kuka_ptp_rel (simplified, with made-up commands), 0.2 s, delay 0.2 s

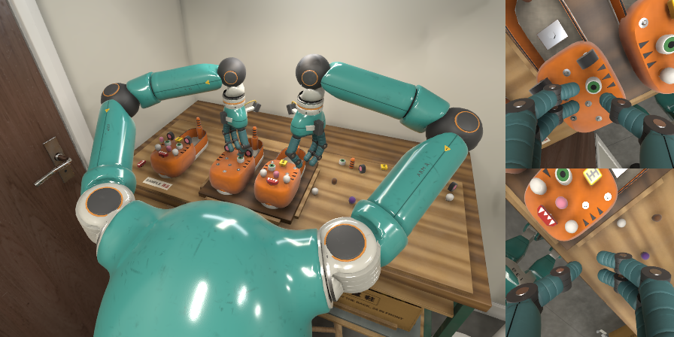R joints 129 68 -63 117 121 -103 130, 379 -131 191, 0 0 -100, 69 -72 0, 16, tips 0 -17 145, 12 16 146, -12 16 147. L joints 126 55 -68 102 -70 100 -57, 455 72 148, 0 0 -100, -71 -71 0, 22, tips 0 20 145, 12 -19 146, -12 -19 147. Torso joints 394. Base. Camera -271 -163 678, 76 20 -62, 23 -97 -3

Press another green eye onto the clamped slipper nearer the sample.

R: PTP_REL {A1 -0.07, A2 0.19, A3 0.04, A4 0.13, A5 0.02, A6 0.04, A7 -0.07}
L: PTP_REL {A1 -1.22, A2 5.91, A3 -0.93, A4 -0.29, A5 -0.49, A6 0.18, A7 4.38}
L: GRIP(24.2)
L: SET_thumb({thumb_x 0.0, thumb_y 1.0, thumb_z 0.0})
